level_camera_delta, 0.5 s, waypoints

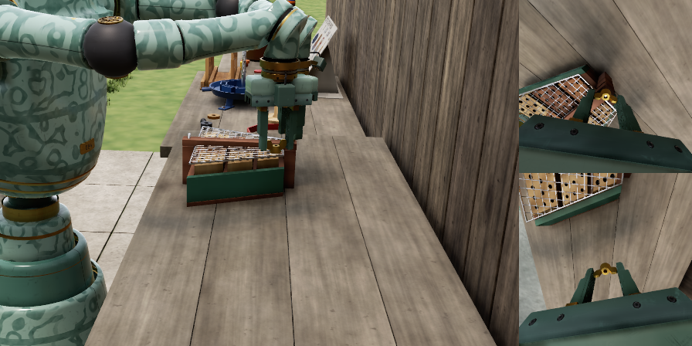R 43 361 1202, 0 100 0, 96 0 28, 39. L 79 394 1401, 0 100 -1, 56 -1 -83, 39. Base. Camera 518, 1 33 94, 100 -4 0

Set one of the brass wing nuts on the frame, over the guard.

R500500500500500500490 L501502501499635498490 B500500500
